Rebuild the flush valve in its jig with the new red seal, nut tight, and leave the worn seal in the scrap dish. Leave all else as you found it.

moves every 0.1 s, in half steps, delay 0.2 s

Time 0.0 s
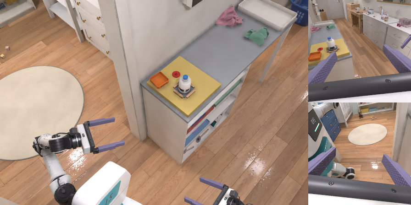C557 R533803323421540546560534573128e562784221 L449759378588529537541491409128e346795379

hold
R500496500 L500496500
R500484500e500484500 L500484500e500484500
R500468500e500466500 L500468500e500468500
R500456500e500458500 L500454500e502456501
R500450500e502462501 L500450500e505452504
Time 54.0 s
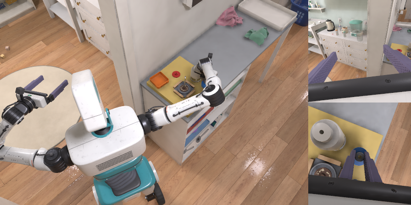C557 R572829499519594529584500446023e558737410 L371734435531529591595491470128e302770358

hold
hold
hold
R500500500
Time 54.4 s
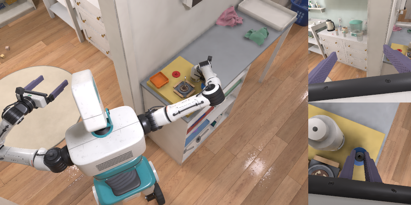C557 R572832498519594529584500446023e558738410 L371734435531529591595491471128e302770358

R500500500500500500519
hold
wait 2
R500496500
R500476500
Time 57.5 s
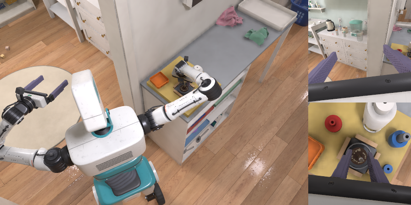C557 R537833496515594530590500456042e554734416 L371734435531529591595491471128e302770359

hold
hold
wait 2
R500500500500500500460
R500500500500500500460
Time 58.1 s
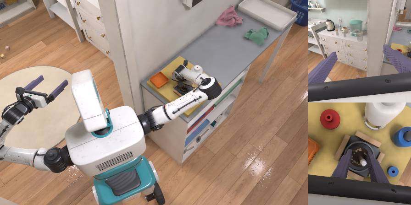C557 R537837496515594530590500456042e554735418 L371734435531529591595491471128e302770359

R500500500500500500460
hold
R500500500500500500460
hold
R500496500
R500476500
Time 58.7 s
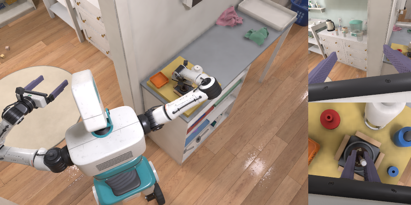C557 R537837496515594530590500456019e554735418 L371734435531529591595491471128e302770359

R500450500
R500422500
R500404500
R500396500
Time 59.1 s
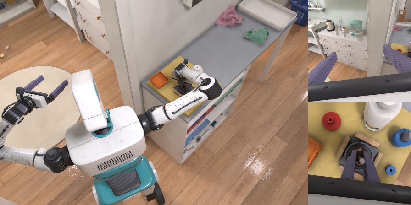C557 R537827496515594530590500456019e553731413 L371734435531529591595491471128e302770359

R498398499
R498408499
R494422504
R474448514500496500500
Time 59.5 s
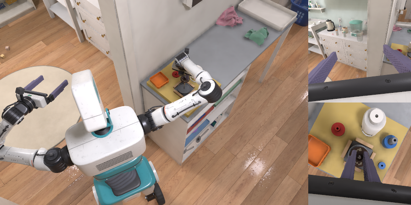C557 R537805496515594530590500456019e551726406 L371734435531529591595491471128e302770359

R448474525500494500500
R427502537500492500500
R414522543500490500500
R411540544499490502500
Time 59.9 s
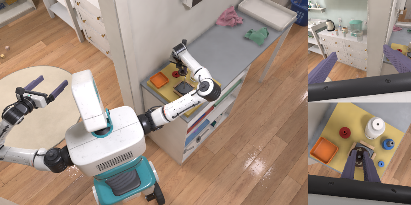C557 R528797500514594530591500458019e548724413 L371734435531529591595491471128e302770359

R414550541501490503500
R420560538501490503500
R425568534502488501500
R438578530502488501500
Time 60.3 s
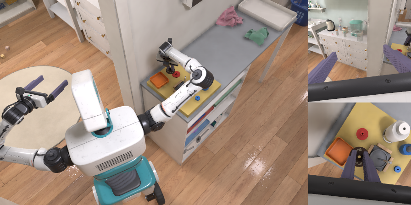C557 R509807508512595530594499465019e541723430 L371734435531529591595491471128e302770359

R452582525503490503500
R471572515503492503500
R487556506501494503500
R495530502
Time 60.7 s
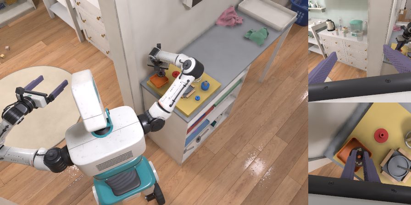C557 R497825514509594532596500473019e533726443 L371734435531529591595491471128e302770359

hold
hold
hold
R498514499
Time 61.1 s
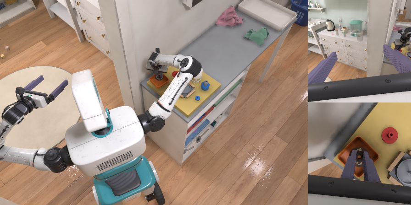C557 R496829515508594532597501474019e533728444 L371734435531529591595491471128e302770359

R496528499
R496536499
R496540499
R498534499
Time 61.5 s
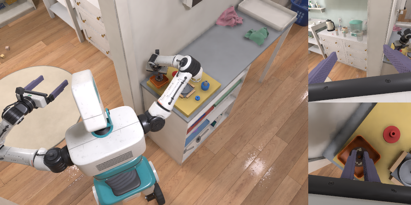C557 R495834515508594532597500474019e532729446 L371734435531529591595491471128e302770359

R500522500
R500510500
hold
hold
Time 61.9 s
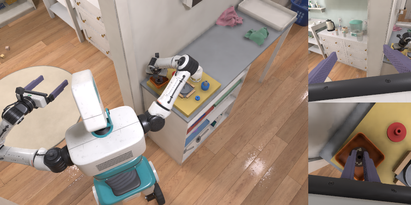C557 R495840514508594532597500474019e530731449 L371734435531529591595491471128e302770359

R500500500500500500517
hold
hold
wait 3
R500496500
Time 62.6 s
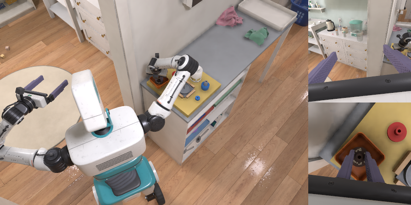C557 R495840514508594532597500474036e530731449 L371734435531529591595491471128e302770359

R500480500
R500462500
R507452503500504500500
R521448508501510498500
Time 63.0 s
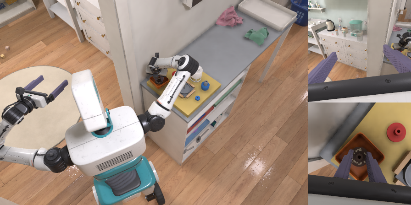C557 R495837515508594532597500474036e531729447 L371734435531529591595491471128e302770359

R544454520501518498500
R567464531500522500500
R580482536500524500500
R583494540503526499500
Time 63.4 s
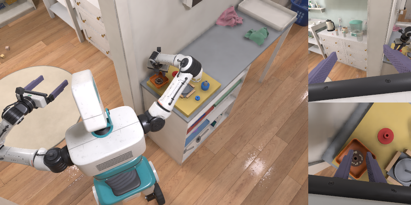C557 R502826518512594532594500465036e535728443 L371734435531529591595491470128e302770359

R582510539501524498500
R573522534501522498500
R551530523503518499500
R529530513503512499500
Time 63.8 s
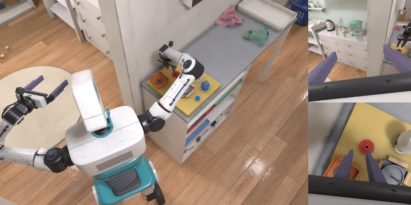C557 R520826526517594529586500448036e537732445 L371734435531529591595491470128e302770359

R511518504501506498500
R501506503
hold
hold
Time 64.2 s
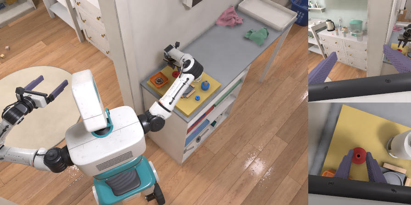C557 R525831529520594528581500442036e536734447 L371734435531529591595491471128e302770359

R500522500500500500507
R500542500
R500546500
R499534502
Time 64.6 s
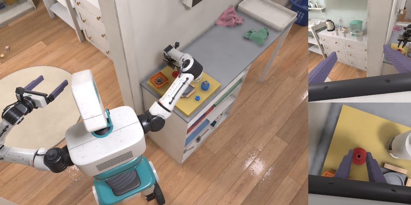C557 R525835529520594528581500442037e535736449 L371734435531529591595491471128e302770359

R500518500
R500506500
hold
hold
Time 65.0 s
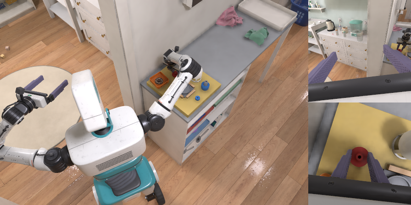C557 R525841529520594528581500442043e534737450 L371734435531529591595491471128e302770359

R500500500500500500460
R500500500500500500460
R500500500500500500460
R500500500500500500464
hold
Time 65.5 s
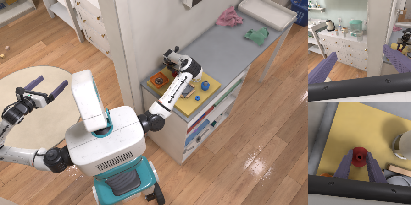C557 R525841529520594528581500442019e534737450 L371734435531529591595491471128e302770359

hold
R500496500
R501478498
R501454496500498500500
R502428488500496500500
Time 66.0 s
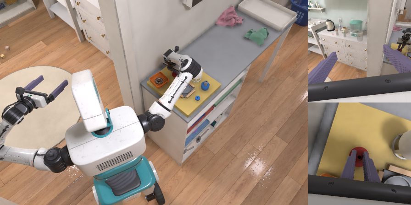C557 R525839529520594528581500442019e535737449 L371734435531529591595491471128e302770359

R506414479500494500500
R513410466500492500500
R517414453498492499500
R519420443498492499500
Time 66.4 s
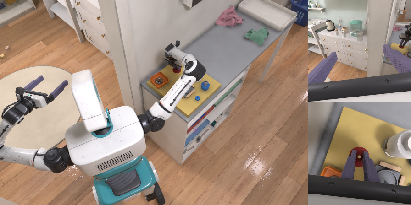C557 R527821524518594530584501446019e540731439 L371734435531529591595491470128e302770359

R522426436498492499500
R525434426498492499500e521474414
R527444421498492499500
R529464423498494499500
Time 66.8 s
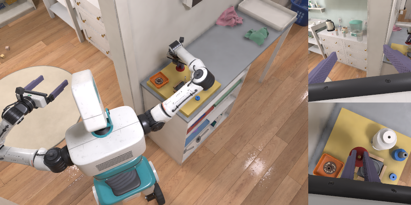C557 R532805511516594532587501451019e547726421 L371734435531529591595491470128e302770359

R525486433496494499500
R516510457
R508526479498498499500
R503522493
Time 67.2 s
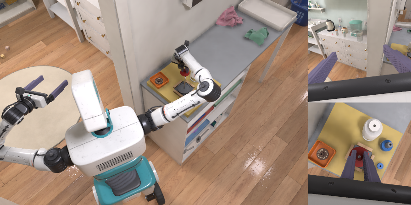C557 R536801497515594532589501455019e550724406 L371734435531529591595491470128e302770359

hold
hold
R500504500
R500510500
R500518500
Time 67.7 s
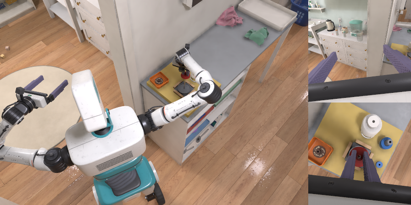C557 R537804496515594531590501456019e551725405 L371734435531529591595491471128e302770359

R500522500
R500524500
R500522500
R500514500
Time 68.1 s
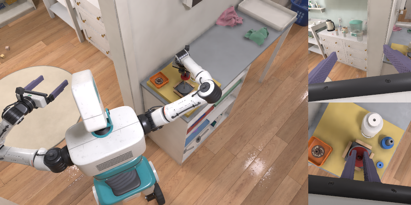C557 R537808496515594531590500456019e551725406 L371734435531529591595491471128e302770359

hold
hold
hold
R500520500
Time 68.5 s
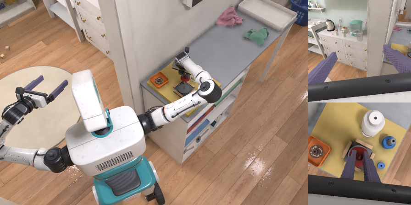C557 R537810496515594531590501456019e551726407 L371734435531529591595491471128e302770359

R500544500
R499570502
R502584501
R500586500
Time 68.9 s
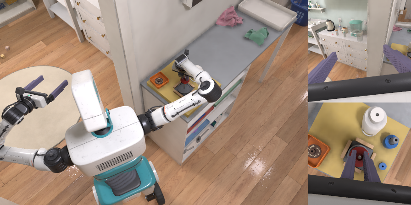C557 R537819496515594531590500456019e552728410 L371734435531529591595491471128e302770359

R500576500
R500554500
R498532499
R498514499
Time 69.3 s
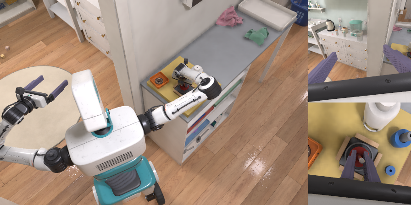C557 R537835496515594531590500456019e553733417 L371734435531529591595491471128e302770359

hold
hold
R500500500500500500529
hold
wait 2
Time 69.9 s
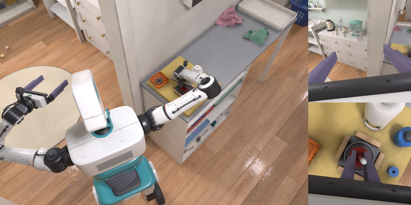C557 R537837496515594531590500456019e554734418 L371734435531529591595491471128e302770359

hold
hold
R502496501
R502476501
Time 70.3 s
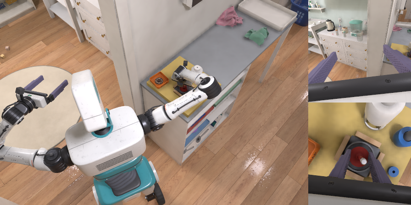C557 R537837496515594531590500456048e554734418 L371734435531529591595491471128e302770359

R500450500
R498420499
R500400500
R500394500
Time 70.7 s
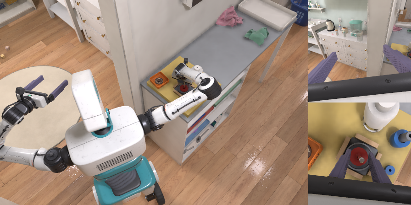C557 R537827496515594532590500456048e552729413 L371734435531529591595491471128e302770359

R502400501
R511418500
R525440501500504500500
R557468506500506500500
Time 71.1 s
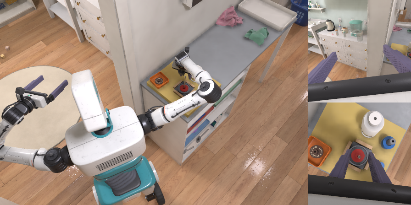C557 R538804496515594532589500455048e551725405 L371734435531529591595491471128e302770359

R588492509498506499500
R602518508498508499500
R600536507500508500500
R590554506501508498500
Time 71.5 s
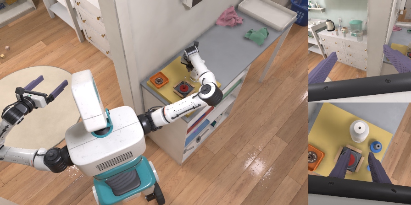C557 R554803497516594530587500451048e553727404 L371734435531529591595491470128e302770359

R577568505501508498500
R550566504501506498500
R523554502501504498500
R506530500
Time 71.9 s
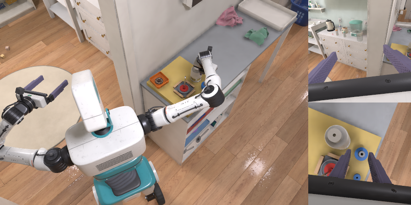C557 R571816499518594529585501447048e556733406 L371734435531529591595491470128e302770359

hold
R501500498
hold
hold
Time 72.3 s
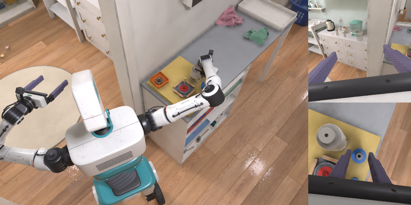C557 R571819499519594529584500446048e556734407 L371734435531529591595491471128e302770359

hold
R500516500
R500532500
R500544500
R500548500
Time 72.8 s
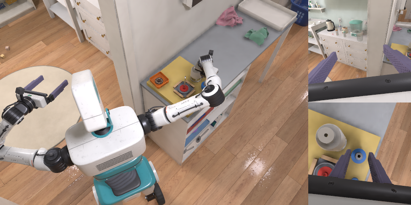C557 R572822499519594529584500446048e556735408 L371734435531529591595491471128e302770359

R500540500
R498526499
R498512499
R500504500
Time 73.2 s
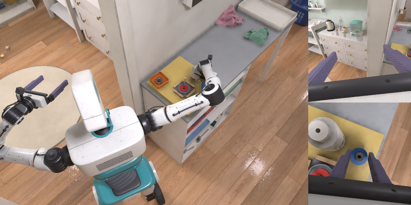C557 R572831499519594529584500446048e557737410 L371734435531529591595491470128e302770359

hold
hold
R500500500500500500460
R500500500500500500460
R500500500500500500460
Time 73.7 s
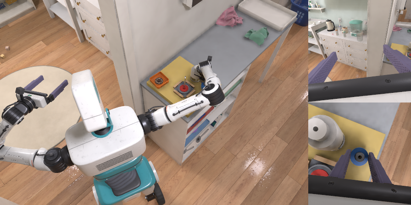C557 R571832499519594529584500446048e557737411 L371734435531529591595491471128e302770359

R500500500500500500467
hold
hold
R500496500
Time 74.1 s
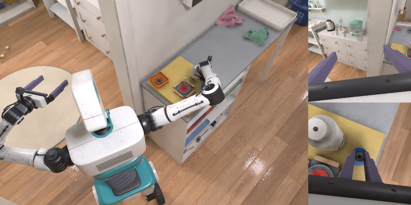C557 R572832499519594529584500446023e557737411 L371734435531529591595491471128e302770359

R500478500
R498454499
R487428500500498500500
R477412498499496502500
R463408497499494502500
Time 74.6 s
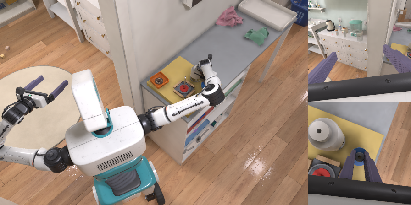C557 R570822499519594530584500446023e556734408 L371734435531529591595491471128e302770359

R452412497500494500500
R442420495498494499500e488478485
R431428496500494500500
R423436495500494500500
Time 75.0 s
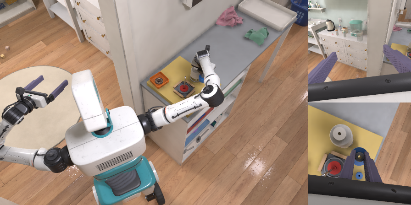C557 R562805498518594530586500450023e553728403 L371734435531529591595491471128e302770359

R417446493499494502500
R421466494499494502500
R431486496
R456510498499498502500
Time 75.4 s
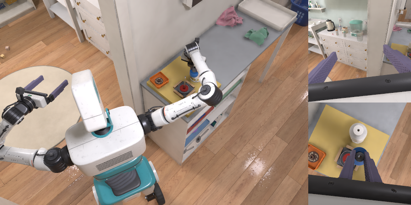C557 R545792496516594531589500454023e550723403 L371734435531529591595491471128e302770359

R479524499499498502500
R494520500
hold
hold
